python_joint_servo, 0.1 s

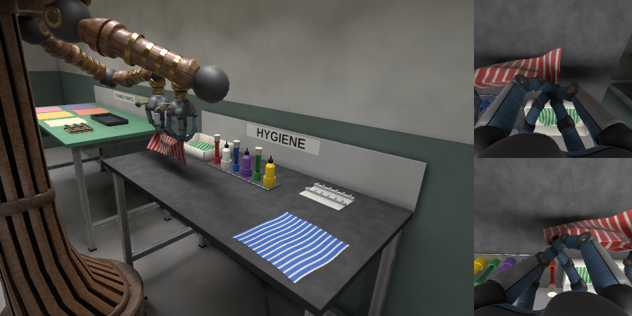R joints 56 69 -103 128 66 -93 27, 500 -177 173, 0 0 -100, 69 73 0, 0, tips 0 8 175, 14 -1 169, 0 21 173, -13 3 175. L joints 33 62 -95 121 63 -100 43, 501 14 173, 0 0 -100, -73 68 0, 0, tips 0 1 176, 15 -1 171, 5 -13 168, -7 -9 182. Torso joints 462. Base. Camera -206 -1243 529, 66 67 -33, 72 -70 2
right.servo_j([0.981, 1.207, -1.798, 2.242, 1.146, -1.624, 0.475])
right.gripper.move(0.000)
right.move_thumb(0.000, 0.008, 0.175)
right.move_index(0.014, -0.001, 0.169)
right.move_middle(0.000, 0.021, 0.173)
right.move_ring(-0.013, 0.003, 0.175)
left.servo_j([0.579, 1.077, -1.660, 2.103, 1.091, -1.745, 0.751])
left.gripper.move(0.000)
left.move_thumb(0.000, 0.001, 0.176)
left.move_index(0.015, -0.001, 0.171)
left.move_middle(0.005, -0.013, 0.168)
left.move_ring(-0.007, -0.009, 0.182)
torso.move(0.462)
base.move(0.000, 0.000, 0.000)

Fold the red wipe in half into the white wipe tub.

right.servo_j([0.972, 1.204, -1.798, 2.236, 1.143, -1.624, 0.480])
right.move_thumb(0.000, 0.031, 0.157)
right.move_index(-0.004, 0.000, 0.156)
right.move_middle(0.000, -0.008, 0.153)
right.move_ring(0.022, 0.000, 0.148)
left.servo_j([0.588, 1.083, -1.668, 2.104, 1.093, -1.736, 0.748])
left.move_thumb(0.000, -0.024, 0.157)
left.move_index(-0.010, 0.000, 0.154)
left.move_middle(0.000, 0.002, 0.158)
left.move_ring(0.046, 0.000, 0.140)
torso.move(0.464)
